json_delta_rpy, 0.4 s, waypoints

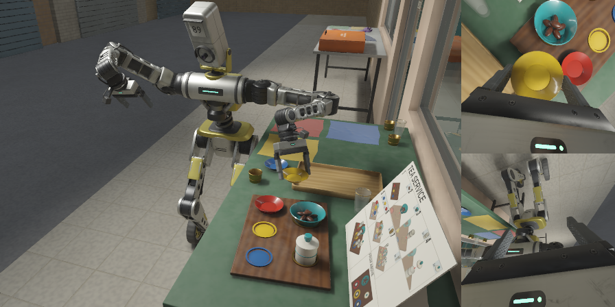R 369 -217 266, -57 17 -81, -10 -99 -14, 110. L 449 444 102, 40 30 -87, 60 -80 0, 96. Base. Camera 1588 566 755, -85 -27 -45, -30 95 0

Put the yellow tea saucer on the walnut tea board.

{"right": {"position": {"x": 0.1, "y": -0.2, "z": -0.5}}, "left": {"position": {"x": 138.2, "y": -75.5, "z": -4.0}, "rotation": {"roll": -0.2, "pitch": -0.3, "yaw": -20.5}, "grip": 0.84}, "base": {"forward": 0.2, "left": 0.0, "turn_left": 0.0}}
